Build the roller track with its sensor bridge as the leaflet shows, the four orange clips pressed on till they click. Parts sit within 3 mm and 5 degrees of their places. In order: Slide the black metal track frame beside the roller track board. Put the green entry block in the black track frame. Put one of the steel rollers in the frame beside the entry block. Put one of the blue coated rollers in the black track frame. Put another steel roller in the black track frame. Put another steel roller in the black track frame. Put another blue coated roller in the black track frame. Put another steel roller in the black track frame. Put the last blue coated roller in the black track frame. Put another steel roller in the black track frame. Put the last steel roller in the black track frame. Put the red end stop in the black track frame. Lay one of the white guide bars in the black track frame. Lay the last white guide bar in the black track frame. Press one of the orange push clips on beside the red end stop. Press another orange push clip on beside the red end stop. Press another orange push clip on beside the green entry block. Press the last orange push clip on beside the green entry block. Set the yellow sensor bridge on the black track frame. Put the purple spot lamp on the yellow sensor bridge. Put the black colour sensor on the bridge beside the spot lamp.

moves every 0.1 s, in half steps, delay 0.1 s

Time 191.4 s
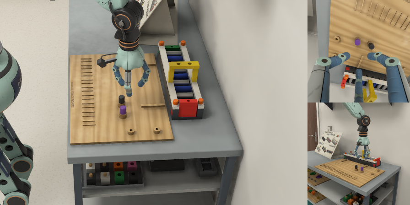C539 R493744568507600503510497599049t500467647i528517646m472516646e426623587

R488550491
R497530497
hold
R499502502
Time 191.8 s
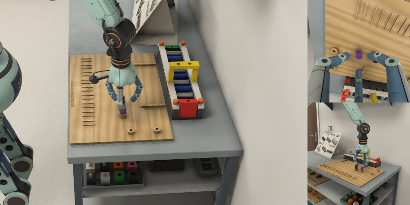C539 R489755565506600504511496599049t500467647i528517646m472516646e430627583

hold
R500500500
R500508500500502500500t500505500i497497501m503498501
R500522500
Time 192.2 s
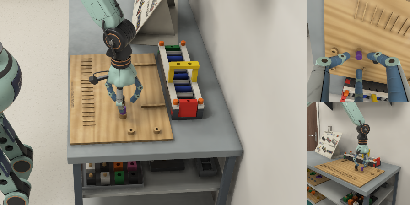C539 R489755565506600503511496599049t500467647i528517646m472516646e430628583

R500532500t500506500i496497500m503498500
R500534500t500502499i498499499
R500526500498500499500t500506498i492496497m507496497
R500512500t500502499i497499499m502498499
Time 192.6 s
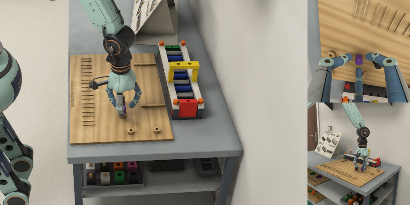C539 R489762565506600503511496599039t500473646i524514646m475515646e434631582

Rt500506498i492496497m507495497
Rt500509497i488493495m511493496
Rt500511496i487492494m513493494
Rt500505502i497498503m503499503
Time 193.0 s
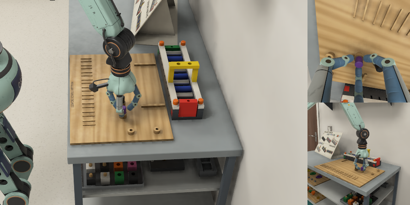C539 R489762565506600503511497599024t500480644i516510644m482510644e434631582

Rt500496503i506504504m495504504
Rt500497501i500501501m500500501
Rt500505498i491495496m509495496
Rt500511496i486492494m514492494
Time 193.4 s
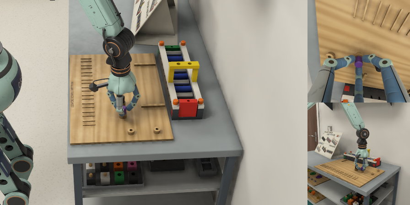C539 R489762565506600503511497599022t500481645i515509645m484510645e434631582

Ri489493495
Rm510494495
Rt500507497i489494494
hold
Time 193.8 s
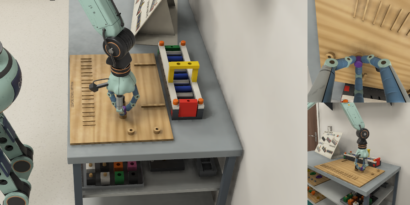C539 R489762565506600503511497599015t500484645i513507645m487508645e434631583

hold
R500500500
R500492500
R500480500
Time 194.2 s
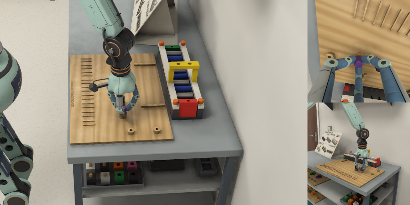C539 R489762565506600503511497599015t500484645i513507645m486508645e434631583

R500468500m510495495
R503458503
R519440512500502500500
R537426526499506502500
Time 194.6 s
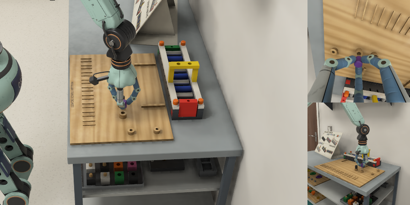C539 R489754566507600503512497599015t500484645i513507645m486508645e430628584

R560426543499510502500
R581434556499512502500
R592448565499514502500
R596458566500516500500
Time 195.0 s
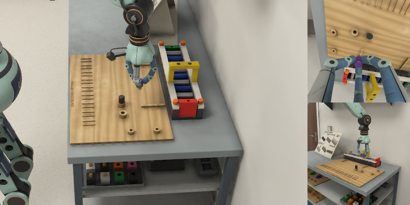C539 R506738578505600501521498598015t500484645i513507645m486508645e432627592

R600460568502516501500
R598462567502514501500
R594466566500514500500
R591472564500514500500
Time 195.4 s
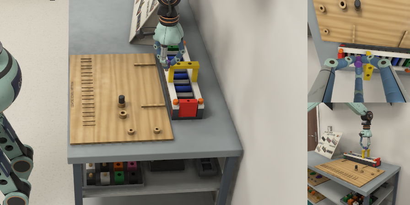C539 R527729593504600501532498595015t500484645i513507645m487508645e442638598

R577484555500512500500
R565498543500510500500
R541510527501506498500
R521518513
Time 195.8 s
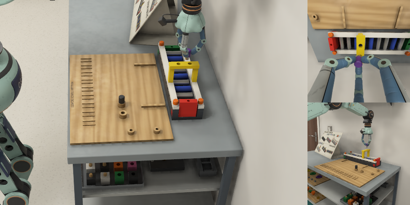C539 R541728602503600500539499592015t500484645i513507645m487508645e452653602

R507512505
hold
hold
R500502500
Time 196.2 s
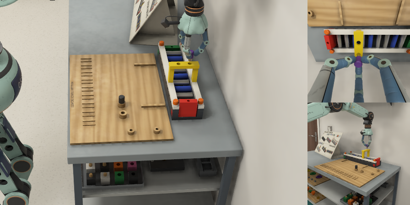C539 R542730603504600500539498592015t500484645i513507645m487508645e453654603

R500504500498502499500
R500508500496502499500
R502510501
R500510500498500499500
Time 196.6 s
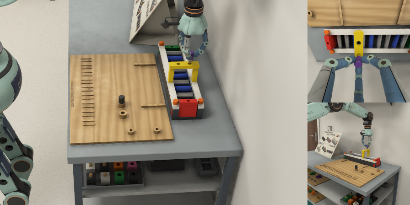C539 R542731603505600499539499592015t500484645i513507645m487508645e453654603

R500512500
R500512500
R500510500
R500510500
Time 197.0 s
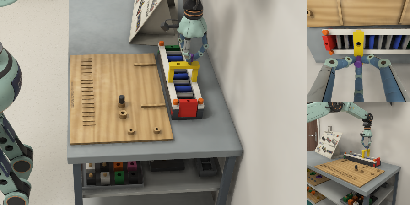C539 R542734603505600498539500592015t500484645i513507645m487508645e453655603

R500512500
R500512500
R500510500
R500508500
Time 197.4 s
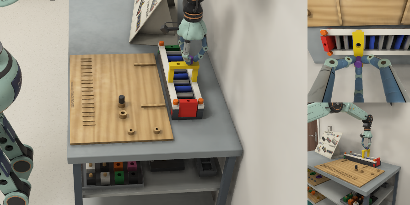C539 R542736603505600498539500592015t500484645i513507645m487508645e453655603

R500506500
Ri489495495
hold
R500500500
hold
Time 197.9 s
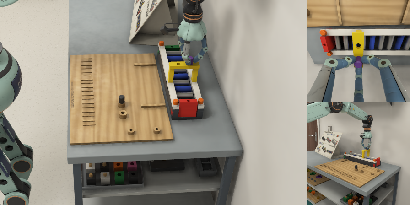C539 R542736603505600498539500592015t500484645i513508645m486508645e453656603

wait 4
Rt500505498i493497497m507497497
Rt500501499i498499499m502499499
Rt500498500i501501500m499501500
Rt500496500i503502500m497502500
R501502498t500496500i503502500m497502500
hold
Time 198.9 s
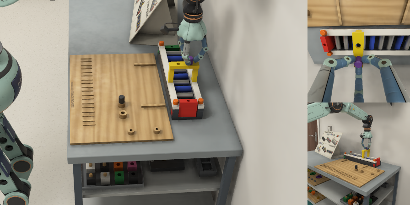C539 R542736603505600498539500592020t500481645i515509645m484509645e453656603

Ri504502501m497501501
Rt500498501i504502501m497501501
R500494500t500498501m497501501
R500482500t500498501i503501501m498501501
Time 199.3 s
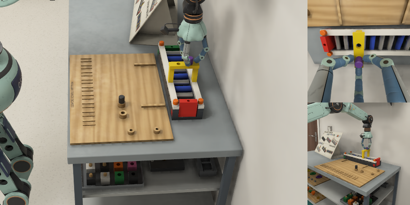C539 R542737603505600498539500592026t500479645i518511646m482510646e453656603

R494468498
R481460493499504502500m499501500
R461462484499512502500t500499500
R430482470502522501500
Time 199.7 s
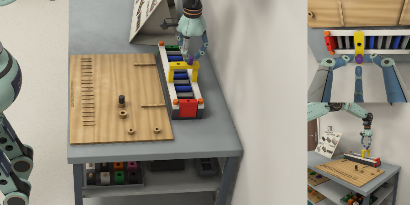C539 R539730602504600498542500591031t500477646i520512647m480512647e450648602

R402502459504530501500
R386518450503534503500
R381526448502536505500
R380532450502536505500
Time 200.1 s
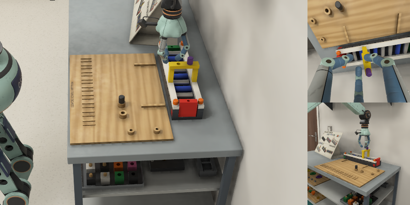C539 R518731592503600499561499579032t500476646i520512647m479512646e435630598

R384540451502534505500
R393554455502532505500
R412566462501526503500
R438574473501518503500
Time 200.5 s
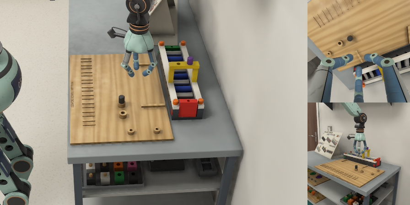C539 R494741582501600500579499561032t500476646i520512647m479512646e427622594

R464570483501510503500
R485554494499504502500
R494534498
hold
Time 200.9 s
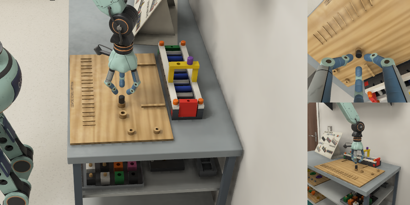C539 R487753579500600501583499556032t500476646i521512647m479512646e430625591

R500504500
hold
hold
R500516500500502500500t500498500i502501500m498501500
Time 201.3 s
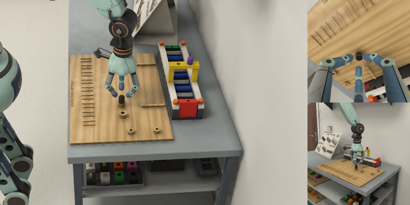C539 R487755579500600500583500556032t500476646i521512647m479512646e431626591

R499530502
R499534502
R502528501i501501500
R500518500
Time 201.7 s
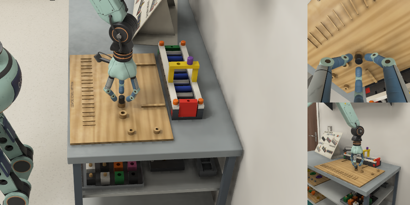C539 R487760579500600500583500555035t500474646i522512647m478513646e434629591

hold
hold
hold
Rt500511500i489494500m510494500
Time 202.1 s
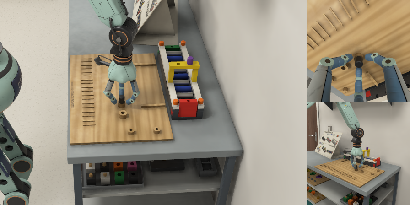C539 R487762579500600500583500555036t500474646i523513647m477513646e435630591

hold
Rt500512500i489494499m510494500
Rt500503499i495497498m504498498
Rt500505497i492495495m508496495
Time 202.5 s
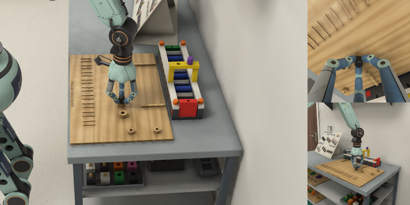C539 R487762579500600500583500555017t500484647i514509647m485508647e435630591

Rt500509495i487492492m513493492
Rt500510495i487492492m513493493
Rm512493494
hold
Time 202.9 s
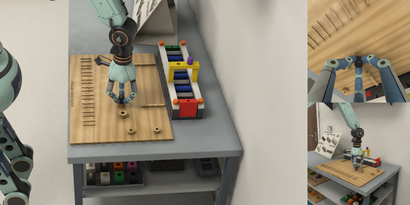C539 R487762579500600500583500555015t500484646i513508646m487508646e435630591

hold
R500490500
R500478500
R500466500
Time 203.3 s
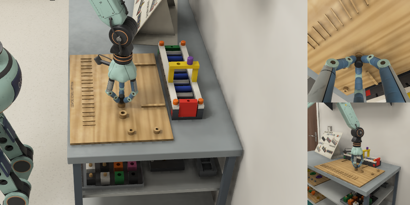C539 R487761579500600500583500555015t500484646i513507646m487507646e434630591

R504456501
R514434508
R529414514500502500500
R554412526500504500500
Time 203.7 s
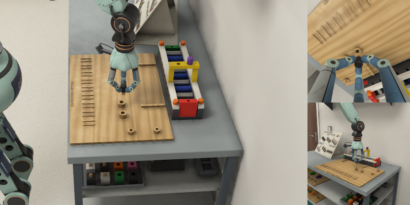C539 R489749580500600500584500555015t500484646i513507646m487507646e429625592

R578420538501506503500
R597438548501508503500
R608452552502508501500
R610462553502508501500
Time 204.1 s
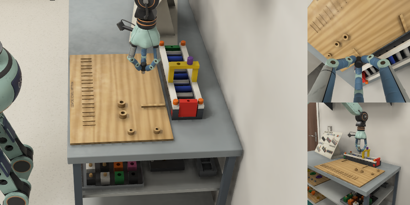C539 R507733589499600501586500551015t500484646i513507646m486507646e430625596

R607470551500508500500
R594482546501506498500
R574498536501504498500
R549512522501504498500
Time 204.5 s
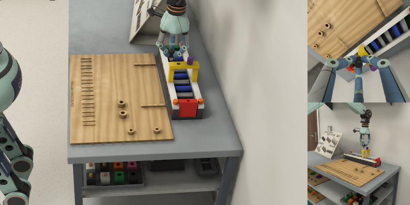C539 R529727600499600501589501546015t500484646i513507646m486508646e446642601

R526518510
R509512504
hold
hold
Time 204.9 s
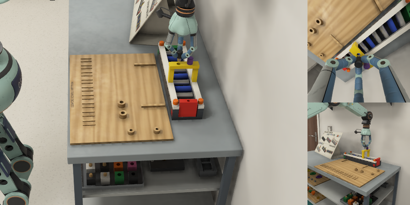C539 R533730602499600501589500545015t500484646i513507646m486508646e448646602

hold
R500502500
R500506500
R500510500498500499500t500510495i488493494m511493494
R500510500
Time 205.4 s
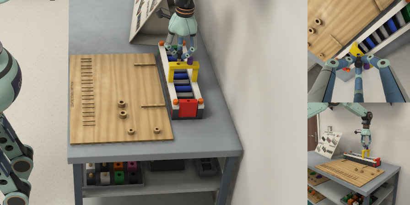C539 R533731602499600501589500545015t500484646i513507646m486508646e448646602

R499510502
R500512500
R500512500
R500512500
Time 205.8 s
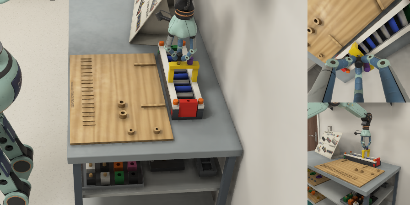C539 R533733602500600501589500545015t500485646i513508646m486508646e449647602

R500510500
R500510500
R500510500
R500510500
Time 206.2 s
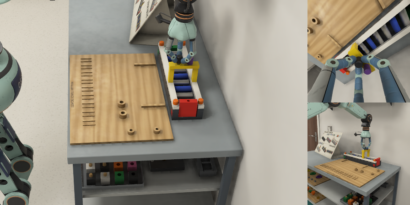C539 R533736602500600501589500545015t500485646i513508646m486508646e449648602

R500508500
hold
hold
Rt500505498i494496497m506496497
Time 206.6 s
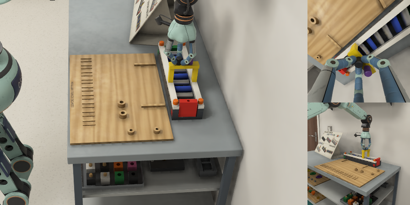C539 R533737602500600501589500545015t500484646i513508646m486508646e449648602

Rt500499500i500499500m501500500
Rt500498500i502501500m498501500
Rt500496500i504502500m497502500
Rt500494500i507504500m494503500
Rt500493500m494504500
Rt500496500m496503500
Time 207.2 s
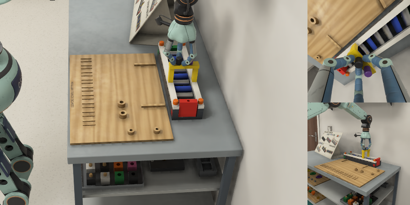C539 R533737602500600501589500545028t500478646i519511647m481511646e449648602

hold
R500492500t500500501
R500478500
R496458499
